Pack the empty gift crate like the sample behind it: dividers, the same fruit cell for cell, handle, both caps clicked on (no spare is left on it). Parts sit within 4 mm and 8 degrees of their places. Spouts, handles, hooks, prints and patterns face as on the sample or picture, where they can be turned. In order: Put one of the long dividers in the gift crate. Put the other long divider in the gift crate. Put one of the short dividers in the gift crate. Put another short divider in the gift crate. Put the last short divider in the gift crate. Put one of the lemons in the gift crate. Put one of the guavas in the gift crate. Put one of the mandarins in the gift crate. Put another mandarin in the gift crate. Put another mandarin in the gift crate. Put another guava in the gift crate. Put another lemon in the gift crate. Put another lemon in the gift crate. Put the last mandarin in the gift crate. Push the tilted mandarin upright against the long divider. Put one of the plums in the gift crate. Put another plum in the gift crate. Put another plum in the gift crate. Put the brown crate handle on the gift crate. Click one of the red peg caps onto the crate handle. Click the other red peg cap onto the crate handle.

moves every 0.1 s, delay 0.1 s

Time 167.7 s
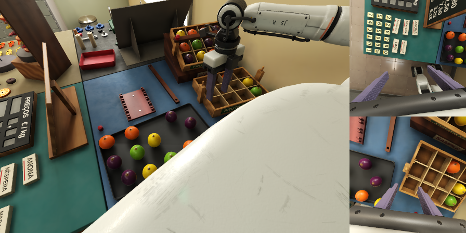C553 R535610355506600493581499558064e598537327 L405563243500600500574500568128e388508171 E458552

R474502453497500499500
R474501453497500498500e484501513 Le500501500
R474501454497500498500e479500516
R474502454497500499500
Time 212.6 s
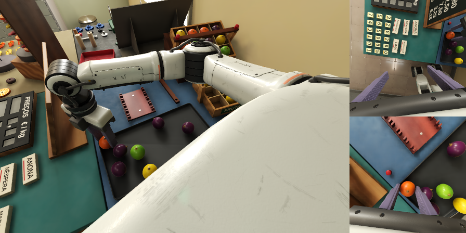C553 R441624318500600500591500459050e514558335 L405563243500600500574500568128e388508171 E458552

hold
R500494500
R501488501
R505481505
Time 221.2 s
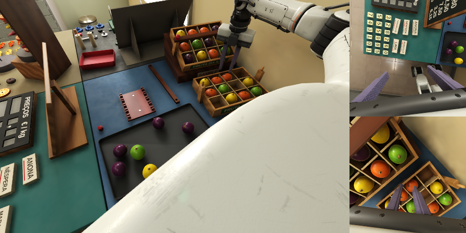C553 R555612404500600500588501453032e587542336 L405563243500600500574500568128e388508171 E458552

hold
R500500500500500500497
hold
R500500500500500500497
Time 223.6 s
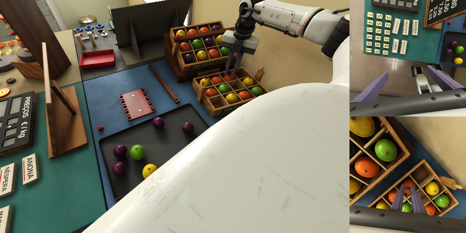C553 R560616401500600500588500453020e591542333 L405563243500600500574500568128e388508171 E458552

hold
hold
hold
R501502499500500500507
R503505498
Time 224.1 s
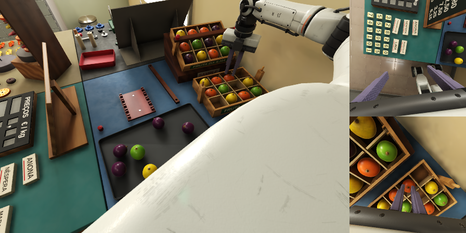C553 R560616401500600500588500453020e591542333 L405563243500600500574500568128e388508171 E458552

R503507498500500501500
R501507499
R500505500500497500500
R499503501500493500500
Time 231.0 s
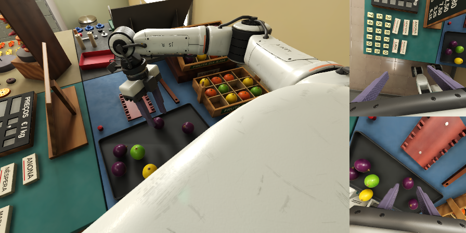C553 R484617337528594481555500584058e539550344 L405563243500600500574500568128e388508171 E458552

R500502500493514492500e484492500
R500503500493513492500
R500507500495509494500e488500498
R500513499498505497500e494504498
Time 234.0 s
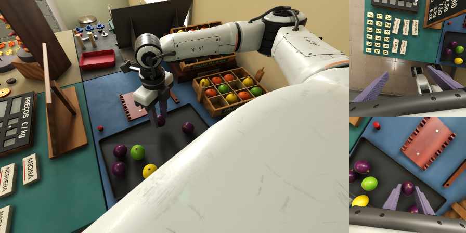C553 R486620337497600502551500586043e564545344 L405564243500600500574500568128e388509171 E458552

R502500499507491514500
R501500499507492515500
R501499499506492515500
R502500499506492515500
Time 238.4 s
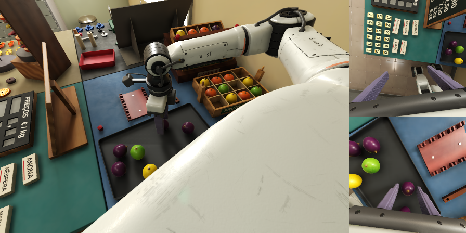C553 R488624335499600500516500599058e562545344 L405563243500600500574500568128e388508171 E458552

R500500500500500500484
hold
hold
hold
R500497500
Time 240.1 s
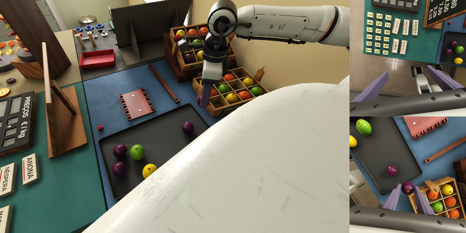C553 R530606352499600500516501599043e601536325 L405563243500600500574500568128e388508171 E458552

R543497531
R541497534
R539497536
R538498538
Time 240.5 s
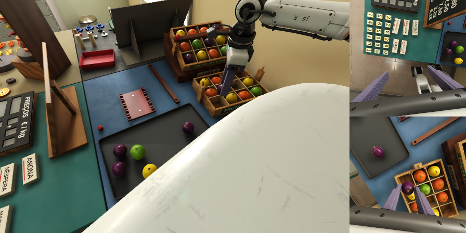C553 R548605367499600499516501599043e607535319 L405563243500600500574500568128e388508171 E458552

R536500539
R534504538
R530511534
R521515524
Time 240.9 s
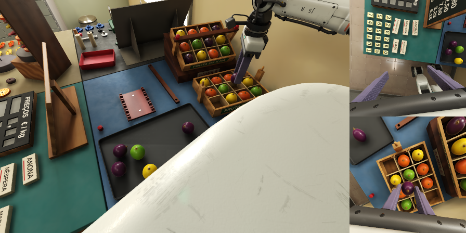C553 R563607383499600499516501599043e605535321 L405563243500600500574500568128e388508171 E458552

R510515512
R502511504
R500505501
R500501500501501500500
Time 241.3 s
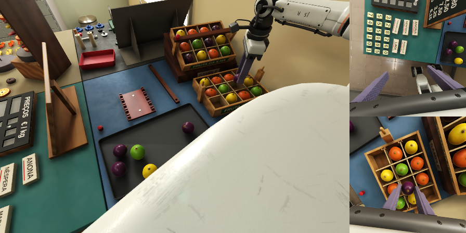C553 R566612387499600500516500599043e604536322 L405563243500600500574500568128e388508171 E458552

hold
R500500500
R499502500
R499505500
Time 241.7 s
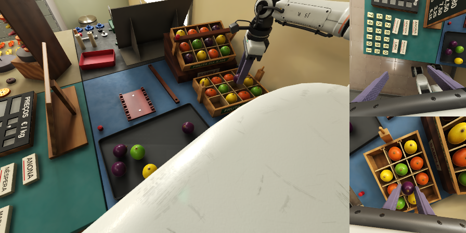C553 R566612387499600500517500599043e604536322 L405563243500600500574500568128e388508171 E458552

R499509500
R500513500
R500513501500499499500
R500510501
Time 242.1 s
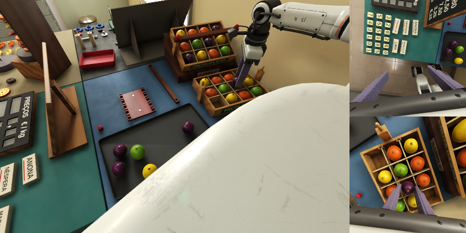C553 R566617387500600500516500599043e603536323 L405563243500600500574500568128e388508171 E458552

R499506500500500500500
hold
hold
hold
R500500500500500500509
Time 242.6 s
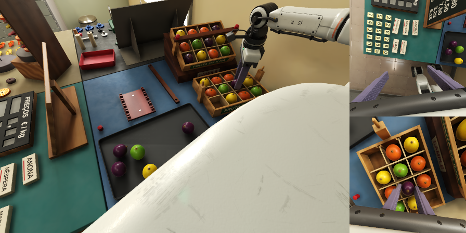C553 R566619387500600500516500599043e603536323 L405563243500600500574500568128e388508171 E458552

hold
hold
hold
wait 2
R500496500
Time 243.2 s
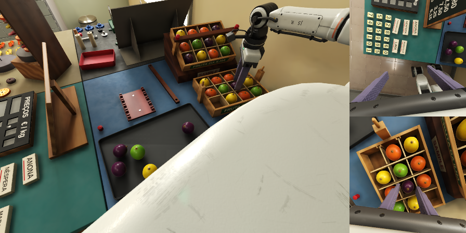C553 R566619387500600500516500599052e603536323 L405563243500600500574500568128e388508171 E458552

R500490500
R495482495
R487475487500498501500
R477476477500496502500
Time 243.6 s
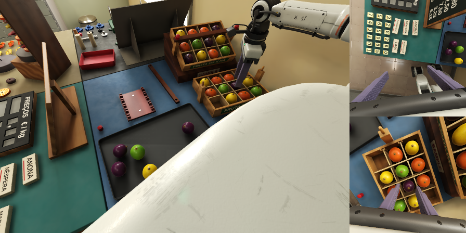C553 R563611384499600500515500599052e605535321 L405563243500600500574500568128e388508171 E458552

R467483468500493503500
R462491463500491504500
R461496461500491504500
R460498461499491504500
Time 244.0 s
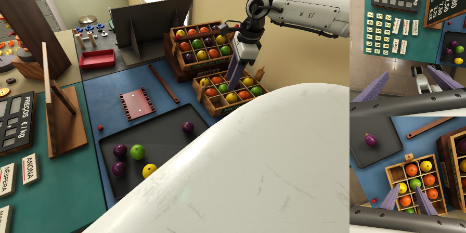C553 R547606368494600501503499600052e608534318 L405563243500600500574500568128e388508171 E458552

R459499462499491505500
R458499463499490505500
R457499464499490505500
R456499465499491505500
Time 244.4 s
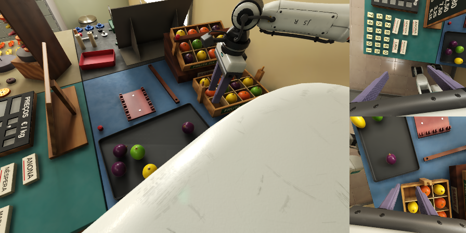C553 R529605352487599499488499599052e605534321 L405563243500600500574500568128e388508171 E458552

R456498466499491504500
R455498468498490504500
R453498469498490505500
R452498470498490505500e469506524 Le500500499
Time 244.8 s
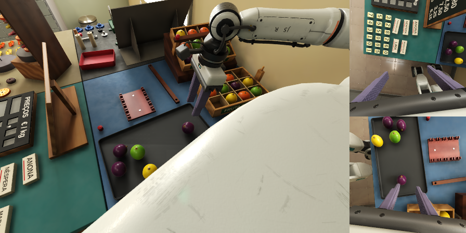C553 R509605337482598495474500596052e595538330 L405563243500600500574500568128e388508171 E458552

R452498472498491504500e464504525
R451497475499491504500
R450498476498490505500
R449498476498490505500
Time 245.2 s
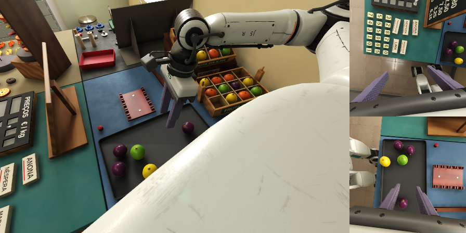C553 R487604325477597490459500591052e577541340 L405563243500600500574500568128e388508171 E458552

R449499476498491504500
R450501477498491504500
R451505478498491505500
R456514481498492504500e459509503
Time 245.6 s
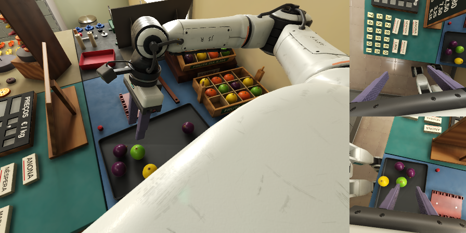C553 R464604314473595483447500585052e555546345 L405563243500600500574500568128e388508171 E458552

R466525485498494503500
R478527491499497502500
R491522496500499501500
R499513500
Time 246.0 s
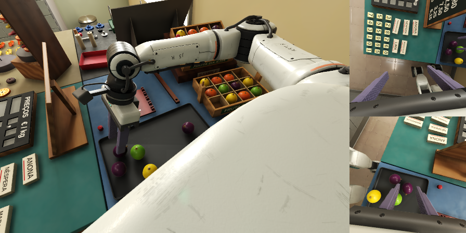C553 R454615309473594479442501581052e544551345 L405563243500600500574500568128e388508171 E458552

R501505501
R500501501
hold
hold
R500504500500499500500
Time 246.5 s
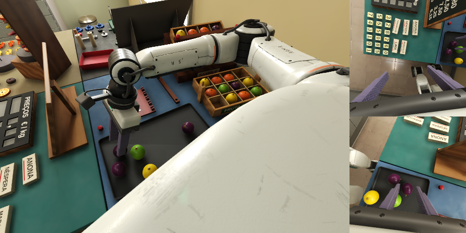C553 R454616309472594480442500581052e544551345 L405563243500600500574500568128e388508171 E458552

R500508500
R501514500500499501500
R501517500
R500515500
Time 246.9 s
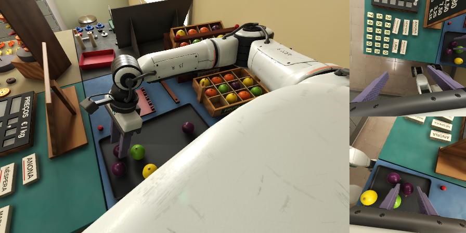C553 R454622309472594479440500580052e545554344 L405563243500600500574500568128e388508171 E458552

R500510499
R500505499
hold
hold
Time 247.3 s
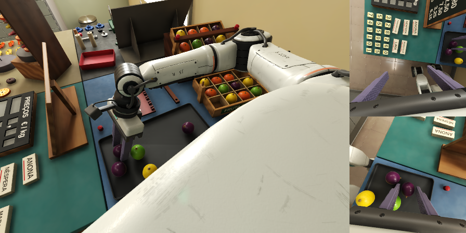C553 R454625309472594479440500580052e545555344 L405563243500600500574500568128e388508171 E458552

hold
R500499501500500500490
hold
R500500500
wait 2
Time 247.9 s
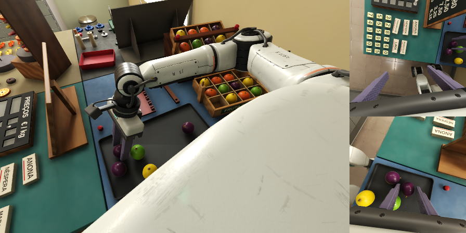C553 R454624309472594479440500580048e545555344 L405563243500600500574500568128e388508171 E458552

hold
R500497500
R500492500
R500485501501499499500
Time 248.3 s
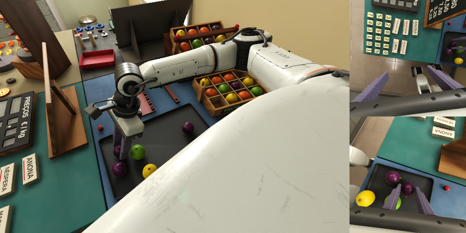C553 R454624309472594479440500580043e545555344 L405563243500600500574500568128e388508171 E458552

R502480502502497497500
R505482503503494495500
R509490507505491492500
R511497509508489490500
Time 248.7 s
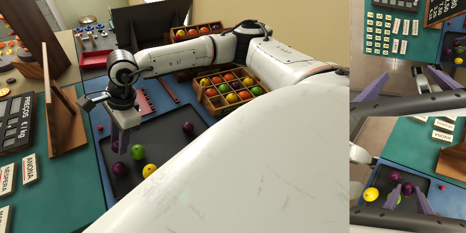C553 R456616310478596481435500576043e541550345 L405563243500600500574500568128e388508171 E458552

R512500509509488490500
R512500509509487490500
R512500509509488490500
R512501509510488491500
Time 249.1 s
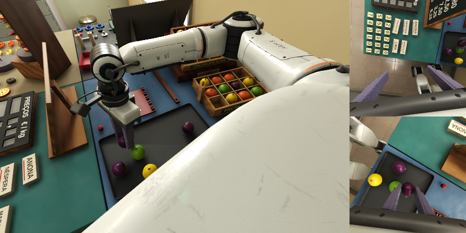C553 R461616314496600492422502563043e534546344 L405563243500600500574500568128e388508171 E458552

R512501509511487492500
R512501509511487492500
R512501509511488492500
R511501509511488493500
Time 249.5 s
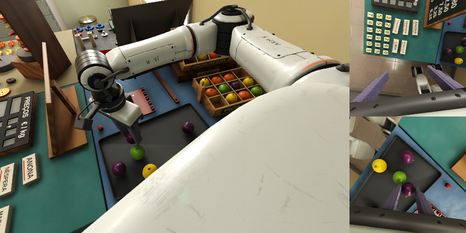C553 R466616319508599510412503547043e528543343 L405563243500600500574500568128e388508171 E458552

R511501509512487493500
R512501509512487494500
R512501509512488495500
R511501509512488495500
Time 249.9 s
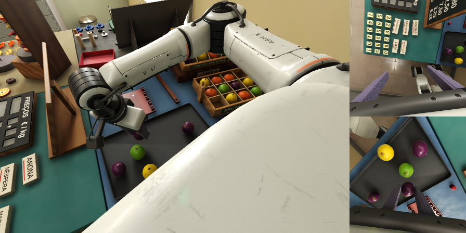C553 R471617323514594530404505529043e525541342 L405563243500600500574500568128e388508171 E458552

R511502509512487496500
R511502509513487496500e496493500
R512501509513487497500e492485498
R511501509513487498500e491485497
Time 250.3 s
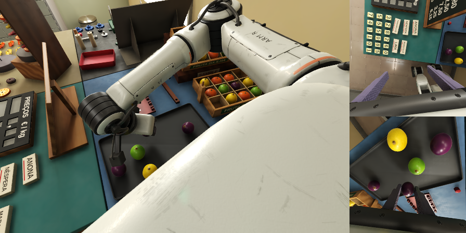C553 R476618327511586550401507511043e522538342 L405563243500600500574500568128e388508171 E458552

R511502509513488498500
R511502509513488499500
R511503509513487499500
R512503509513487500500
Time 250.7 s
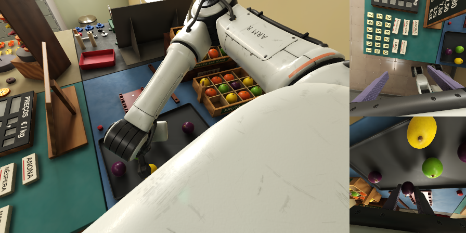C553 R481618331500573568401508492042e519536341 L405563243500600500574500568128e388508171 E458552

R511504508513487501500
R510504507511489501500
R508504506509491501500
R505505504506494500500
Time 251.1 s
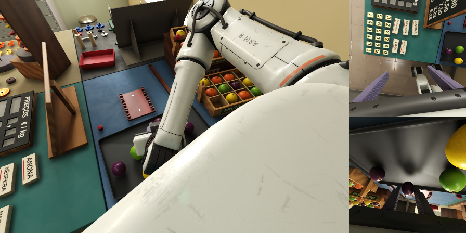C553 R486620335486560579404509475042e518539340 L405563243500600500574500568128e388508171 E458552

R503507502503497500500
R501507501
R501506501
R500503500500500500500
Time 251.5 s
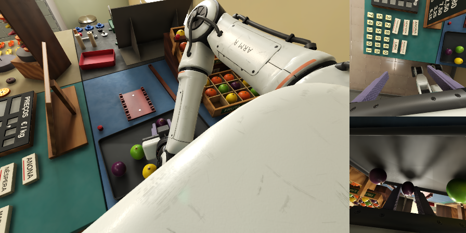C553 R487623336482556581405510471042e517541340 L405563243500600500574500568128e388508171 E458552

hold
hold
R500501500500500495500
R500501500500500490500
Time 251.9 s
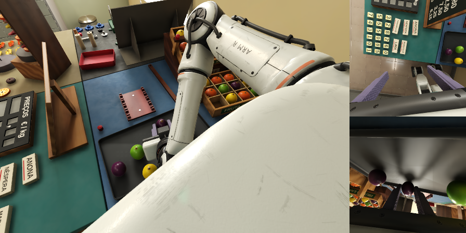C553 R487623336482556581405511471042e516541339 L405563243500600500574500568128e388508171 E458552

R500501500500500493500
hold
hold
R500500500500500500515
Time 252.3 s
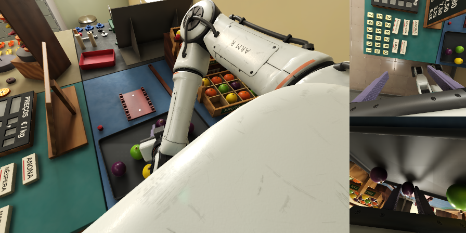C553 R487623336487557581406519471042e515541339 L405563243500600500574500568128e388508171 E458552

hold
hold
hold
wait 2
R500500500499500500500
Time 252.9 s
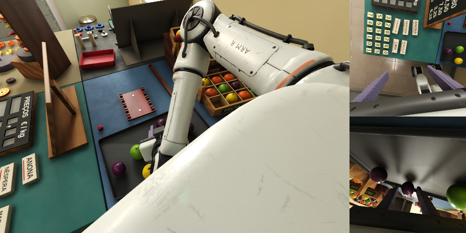C553 R487624336487557581406519471057e515541339 L405563243500600500574500568128e388508171 E458552

R500500500497501500500
R500500500493503499500
R501500500489504499500
R501501500486505499500
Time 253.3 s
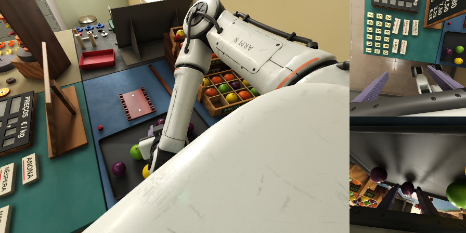C553 R487624336490563577406518473057e520537341 L405563243500600500574500568128e388508171 E458552

R500501500484506499500
R500500500483506499500
R500500500483506500500
R500500500483506500500
